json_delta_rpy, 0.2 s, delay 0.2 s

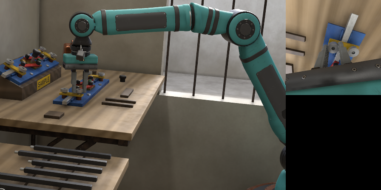R 858 350 50, 0 0 -100, 81 58 0, 25. Camera 250 1839 447, 24 -94 -24, -96 -26 7

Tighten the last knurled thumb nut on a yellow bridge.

{"arm": {"position": {"x": -0.4, "y": -0.1, "z": 0.0}, "rotation": {"roll": 0.4, "pitch": 0.3, "yaw": -23.7}, "grip": 0.00}}
